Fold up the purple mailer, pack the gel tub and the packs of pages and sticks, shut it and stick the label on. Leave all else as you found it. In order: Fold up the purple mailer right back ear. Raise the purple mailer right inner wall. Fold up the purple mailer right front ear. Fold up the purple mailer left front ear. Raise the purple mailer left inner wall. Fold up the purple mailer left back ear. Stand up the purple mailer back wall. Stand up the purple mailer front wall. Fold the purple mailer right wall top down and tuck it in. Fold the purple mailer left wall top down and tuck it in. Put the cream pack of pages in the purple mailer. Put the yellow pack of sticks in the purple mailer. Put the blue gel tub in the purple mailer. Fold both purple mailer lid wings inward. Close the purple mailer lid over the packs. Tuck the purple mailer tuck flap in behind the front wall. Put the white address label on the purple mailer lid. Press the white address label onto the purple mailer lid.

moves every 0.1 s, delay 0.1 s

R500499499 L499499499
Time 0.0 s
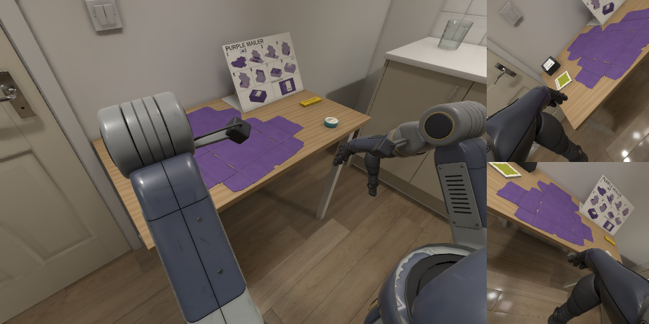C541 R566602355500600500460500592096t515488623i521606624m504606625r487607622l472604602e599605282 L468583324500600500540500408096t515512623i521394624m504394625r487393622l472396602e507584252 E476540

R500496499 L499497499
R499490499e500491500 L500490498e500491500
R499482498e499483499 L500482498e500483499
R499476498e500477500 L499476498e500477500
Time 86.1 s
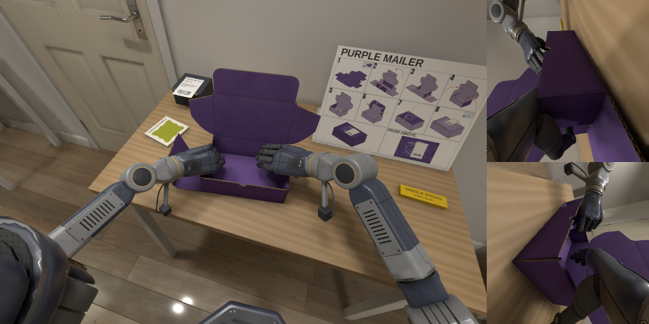C552 R526637351502582557402490518096t515478618i521611622m504612622r488613619l472610598e583623256 L475638363518556581402516510000t517466607i519447609m507455563r490457556l478458551e393610265 E512552

R498479495482502502500t500506503i500489501m500489501r500488501l500490506 L485481498485503502500t500510499i498484499m500502507r500501504l500501503e484472519
R496481497481503501500t500508504i500491500m500490500r500495500l500495502 L481490501483503501500m499501507r500502507l501502506
R491484499481504502500t500511504i500500499m500495500r500495500l500497502 L480495502482503500500t500503501m499500506l500500503
R486488502482505501500t500511503i500499499m500496500r500496500l500499501 L480497503482504499500r500499503l500500503
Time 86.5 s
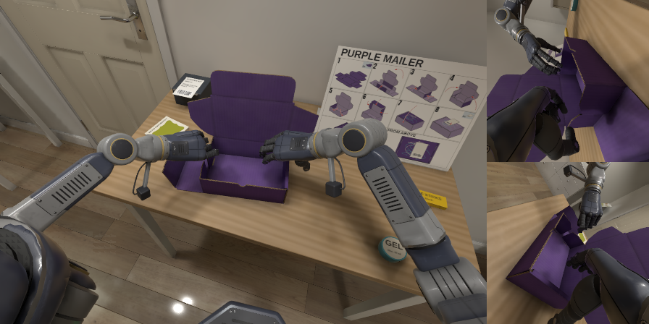C552 R525628348499595532403492523096t515485621i521594626m504597625r488598622l472597606e587613269 L468631362519574565402515511016t517476606i517431608m507457570r490459561l478460555e386597273 E512552

R478496505483507500500t500510501l500499501e489478531 L479497503482503499500m500499503r500500502l500500502
R473505508484508500500t500506500i500498500m500499500 L479497502482503500500r500500502
R477521506489505500500t500503500 L480498502482503500500
R486535503494503500500t500503500 L480499503482503500500r500501501l501500501e503483524
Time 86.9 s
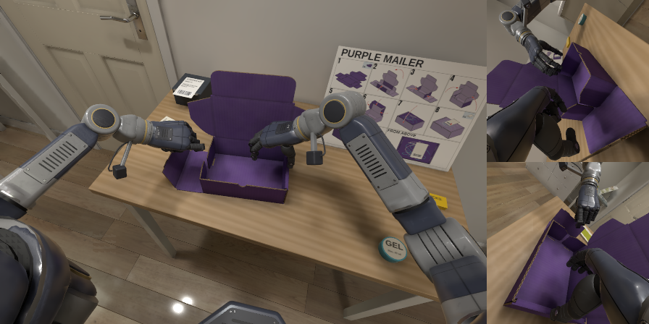C552 R515627350500600504406499535080t515498624i521593625m504593625r488594622l472595607e581604284 L458630362523590538403520512018t517476607i517430608m506456574r490459565l478460559e386589283 E512552

R493542501t500502500 L480498503482503500500e504482525
R497539500 L480498503482503500500e507485525
R499530499 L475500504482503499500l500501500e510488525
R500520499 L470503504484503498500e512491524
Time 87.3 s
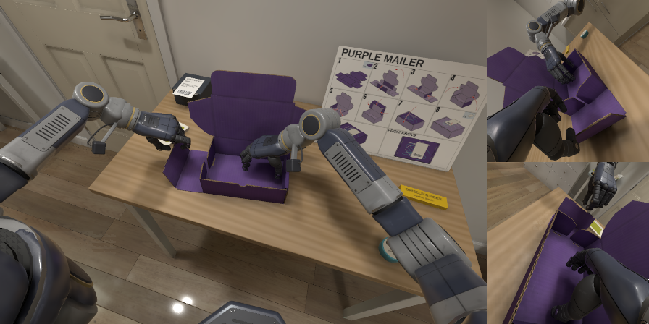C552 R512643351500600500407500537078t515500624i521593626m504593625r488594622l472595607e578608281 L450630363524596514403523510018t517476607i517430608m506456574r490460566l479460559e387583290 E512552

R501514499 L465510505489502496500e512498517
R501511498 L464517505495501495500
R502510498 L477521502
L494521500500500499500
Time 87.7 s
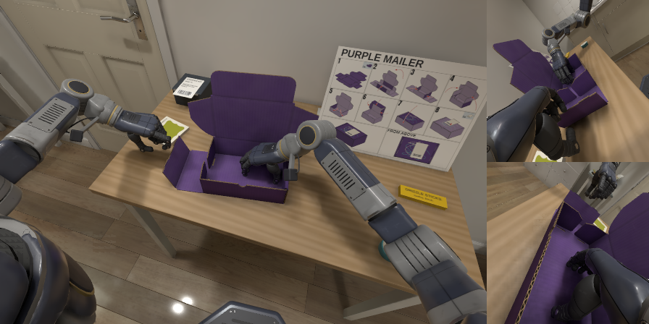C552 R511648352500600501407499537078t515500624i521593626m504592625r488594622l472595607e577610280 L434635365531595497405531509018t517476607i517430608m506456574r490460566l479461559e393584299 E512552

R502510498 L501514500
Rm499502501 L502505501500500501500
Rt500501501
hold
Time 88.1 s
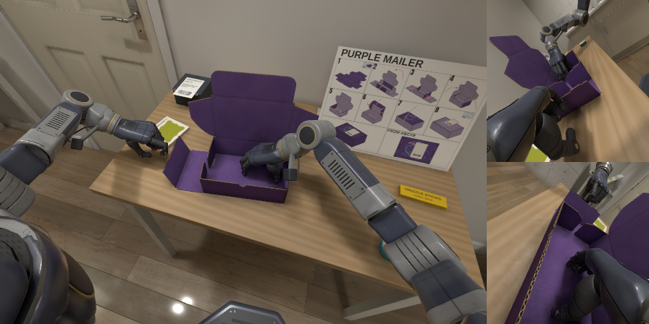C552 R511648352499600501407499536078t515500624i521593626m504592625r488594622l472595607e577610280 L434640366531595497405531509018t517476607i517430608m506456574r490460566l479461559e394586299 E512552

hold
Rm499503501
Ri501501499 L501499499
Rm499504502
L501499499
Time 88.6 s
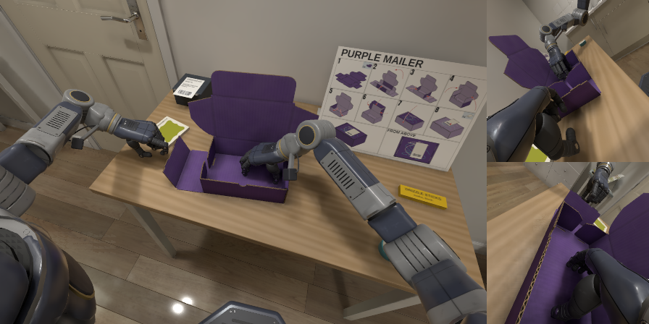C552 R511648352500600501407499536078t515500625i521593625m504592625r488594622l472595607e577610281 L434640365531595497405531509018t517476607i517430608m506456574r490460566l479461559e394585299 E512552

hold
Rt501501500i499500501
Rm499505502
Rm499505501 L508502499
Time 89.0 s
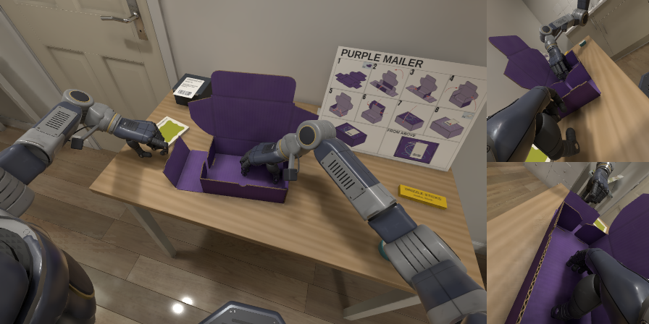C552 R511648352499600501407499536078t515500625i521594625m504592625r488594622l472595607e577610280 L434640365531595497405531509018t517476607i517430608m506456574r490460566l479461559e394585299 E512552

Ri500499500 L520508496
Rt501501500m499506501 L528513495500500501500e502509497
L532516494500500502500e502507498
L531517495500500504500
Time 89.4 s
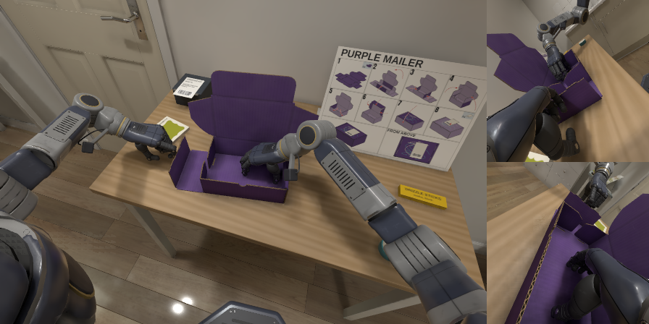C552 R511648352499600501407499536077t515500625i521593626m504592625r488594622l472595607e577610280 L441643364530595497405530509018t517476607i517430608m506456574r490460566l479461559e394588298 E512552

Rt501501500 L526518496501500507500
Rm499506501 L520517497501500508500i499500500
L512514498501500508500
Rm499507501 L508510499501500507500
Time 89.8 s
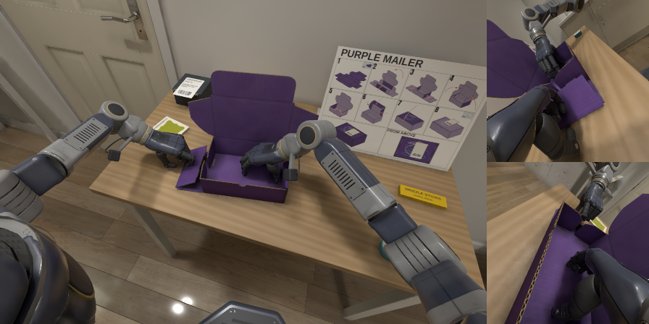C552 R511648352499600502407499536077t515500624i521593625m504593625r488594622l472595607e577611280 L452651362520598498403520510018t517476607i517431607m506456574r490460566l479461559e396590299 E512552

L507505498
L509503498i499497502
L510503498i499496502
L508503499
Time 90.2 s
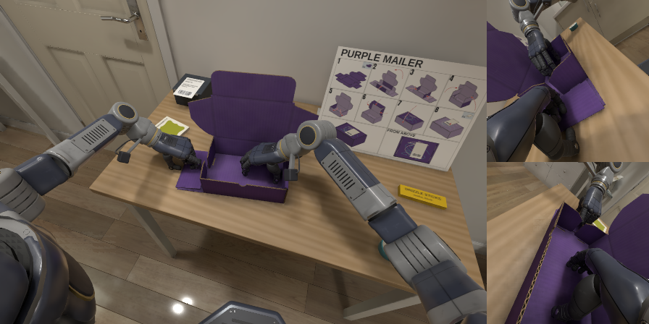C552 R511648352499600502407499536077t515500624i521593625m504593625r488594622l472595607e577611281 L455652362515599499402515510017t517476606i517433606m506456574r490460566l479461559e396590299 E512552

Li499495503
hold
Rm499508500 L503503499t501499500i499496503
hold
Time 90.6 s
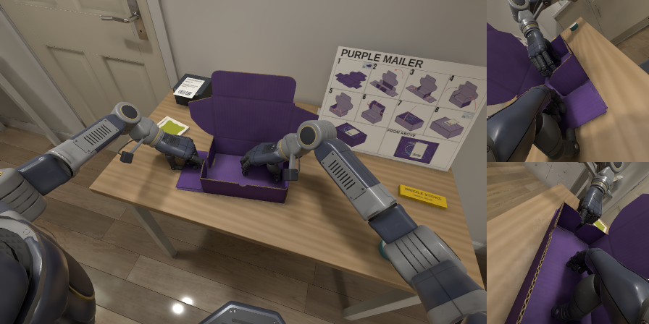C552 R511648352499600502407499536077t515500624i521593625m504593625r488594622l472595607e577611281 L456652362515599499402515510018t517477606i517430607m506456574r490460566l479461559e396590300 E512552

Li499496502
L503501499499500497500
L503500499499500495500e501502499
Rm499506501 L503499499500500493500
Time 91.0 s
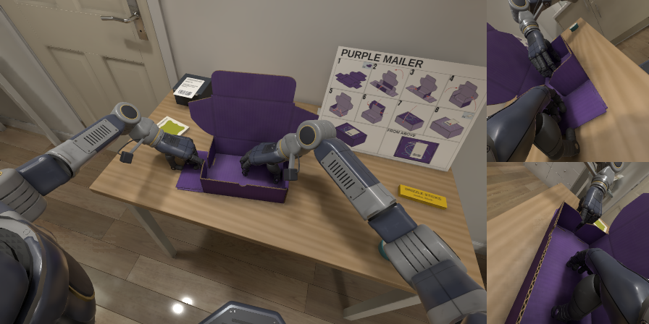C552 R511648352500600501407499536078t515500624i521593625m504594625r488594622l472595607e577610281 L456652362517599498402517509019t517477606i517429608m506456574r490460566l479461559e397591299 E512552

L502497499499500492500i499499501
L502495499499500488500
L503492499499500484500t501498499i499500500
Rm500505502 L502489499498500482500t500498499i500501499
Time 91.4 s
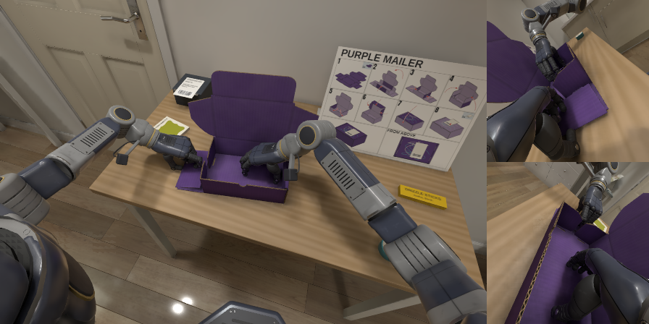C552 R511648352500600501407499536078t515500624i521593625m504594625r488594622l472595607e577610280 L457650361532595497406532509021t517478607i516428609m506456574r490460566l479461559e398595297 E512552

L503488499498501481500t500495499i501504498m500500499
Rt501501501 L504487499498501480500t500493498i501507497m500500497r500500497l501499498e509509502
L506485499498500481500t500490497i501508497
L509484498499500484500i501504499m500500497r500500497l501500497
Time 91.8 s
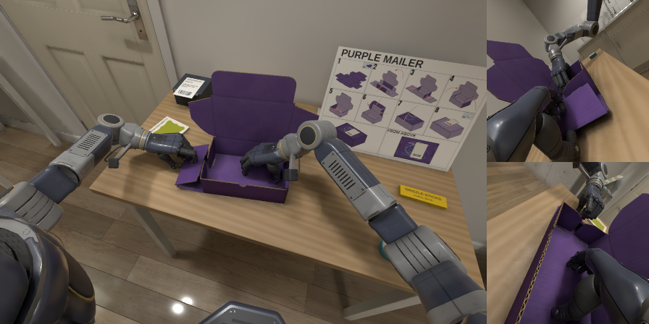C552 R512648352499600502407499536079t515500624i521593625m504594625r488594622l472595607e577611280 L457645361554584495416554508020t517479607i517432607m506456573r490460565l479461559e400598297 E512552

Rt500502500 L513484497500500489500t501493499i500501500m500500497r500500497l500500498
Ri500499500m500501500 L518485497502500499500t501498501i500497501m500500497r500500497l500500498
Rt500506501i500496501m500498500 L519486497506500508500t501499501i500499501m500500497r500500497l500500498
Rt500509501i500495501m500497500 L519490495510500512500m500500497r500499498l500499498
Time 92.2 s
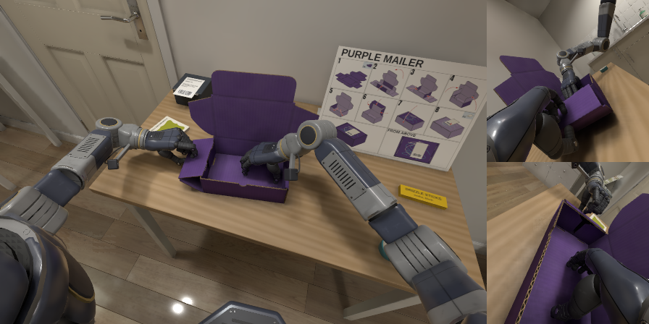C552 R511648352499600502407499537078t515500625i521593625m504594625r488594622l472595607e577610280 L462638361565576495424565508012t517473604i518435606m506456569r490460561l479461555e401600296 E512552

Rt500508501i500497500 L518493495512499513500t500500502i499500501m500500499l500499499e486492489
Rt500509500i500497500 L518495495514498512500m500500501r499499501l500500501e487493488
Rt500510500i500496500m500497500 L518497495515498511500m500500503r499499502l500500502e489496487
Ri500497500 L517498495516497510500m500500503r500500503l500501502
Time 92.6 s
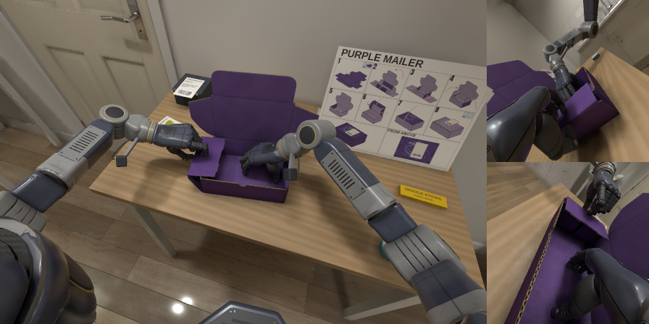C552 R511648352500600501407499537077t515500624i521591626m504594625r488594622l472595607e577610280 L469635359548587513413545518012t517472605i517434607m506456567r490459560l479460554e394597290 E512552

Rt500507500i500498500 L516498495515496509500m500500503l501501502
Rt500506501m500498501 L513499496512497507500r500500502
Rt500505501i500499501 L510499497509498505500m500500502r500500502l500500502
Rt500504501 L506499499505499503500
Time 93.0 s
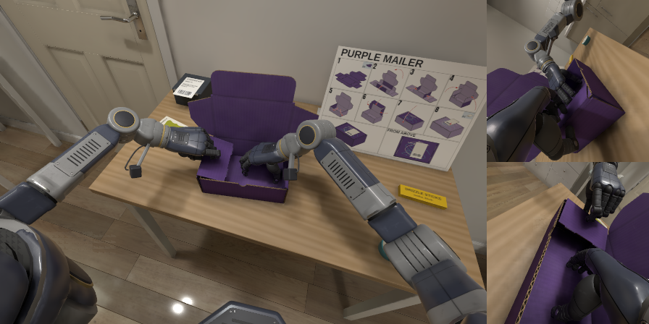C552 R511648352499600501407499537078t515500624i521592625m504594625r488594622l472595607e577610280 L474634358536588531407531521013t517473606i517433607m506456571r490460563l479461557e391596287 E512552

Rt500503500i500501500 L502499500502499501500i500499500
Ri500500499 Lm500500501r500500501
Rt500505500m500498500
Rt500504501m500499500 Lt500501500m500505501r500504502l502502502
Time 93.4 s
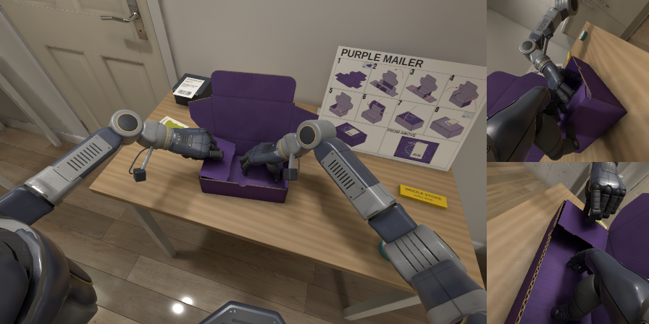C552 R511648352499600501407499537078t515500624i521591626m504594625r488594622l472595607e577610280 L475634358534587536406528521013t517473606i517433607m506456572r490460564l478461558e391596286 E512552

Rt500503501 Lm500501505r499500507l501499506
Ri500501501 Lm499497509r499499508l500499507
Lt500499500m499497509r499498509l498499507
Rt500502500i500501500 Lt500499500m499496509r499497509l499498507
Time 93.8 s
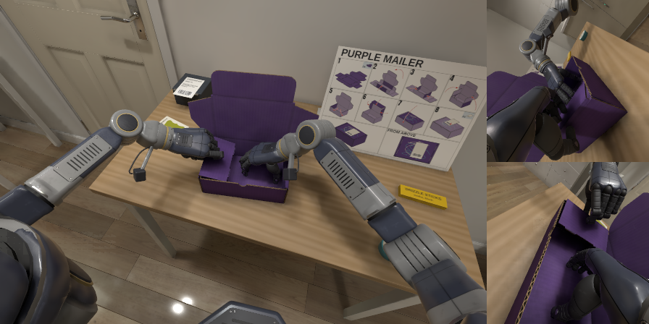C552 R511648352500600501407499537078t515500624i521591625m504594624r488594622l472595607e577610281 L475634358534587536406528521014t517474606i517432607m506458578r490460571l479461564e391596286 E512552

Lm500495509r499497509l499498507
Rt500502501 Lm500495509r500496509l499497507
Rt500502500 Lm500494509r500495508l499496507
Lm499495508r500494508l500495507
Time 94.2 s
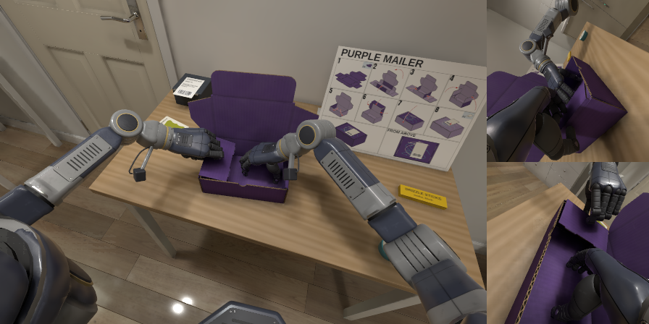C552 R511648352500600501407499537078t515500624i521592625m504593625r488594622l472595607e577610281 L475634358534587536406528521017t517474607i517432607m505452590r489457583l477459573e391596286 E512552

Lm500496507r499493508l500495507
Lm500496506r499493508l499494507
Lm500498505r500495506l498494506
Lm500498505r500497505l500495505
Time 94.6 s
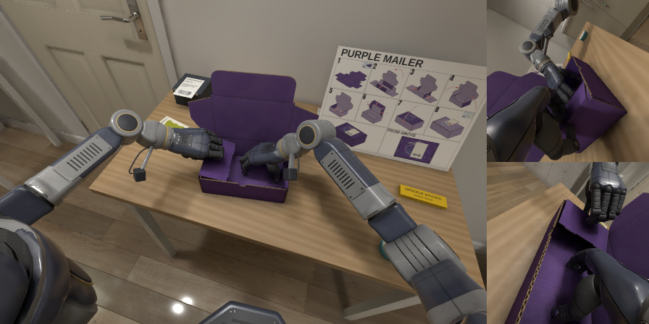C552 R511648352499600501407499537078t515500624i521592625m504594624r488594622l472595607e577610281 L475634358534587536406528521019t517474607i518432607m505448599r488449594l477452582e391596286 E512552

Lm500507501r501507501l501504502
Lm500500504r500502503l502505501
Lm500493507r500495506l500497504
Lm499490508r499492507l500493505
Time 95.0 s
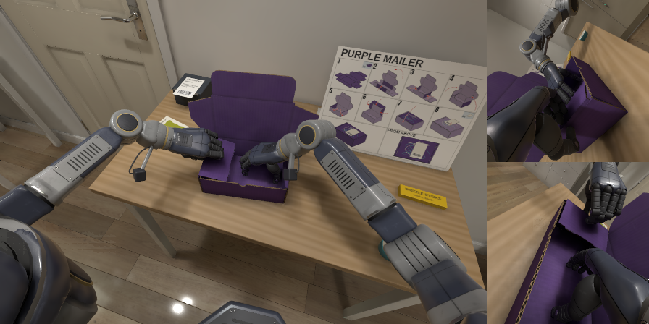C552 R511648352499600501407499537078t515500624i521592625m504594624r488594622l472595607e577610280 L475634358534587536406528521018t518475607i518433607m505450603r489451598l477452587e391596286 E512552

Lm499489507r500494506l500494505
Lm499489507r500496505l500497504
Lm500489506r500497504l500498503
Lm501493505r500497504l500497503
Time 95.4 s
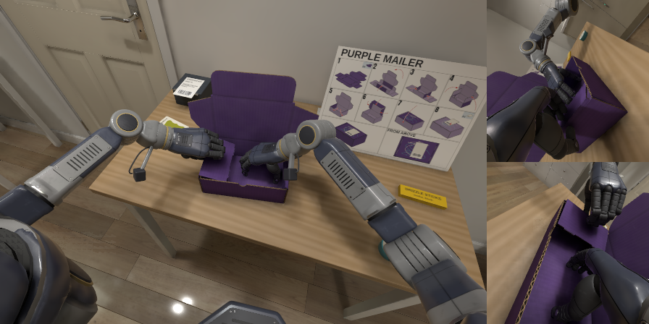C552 R511648352499600501407499537078t515500624i521592625m504594624r488594622l472595607e577610281 L475634358534587536406528521024t517474607i518432607m504437612r488442607l477445593e391596286 E512552

Lm502499504r500497504l500497503
Lm501505503r500497504l500497503
Lm501507502r500497504l500498503
Lm501507502r500497504l500498503
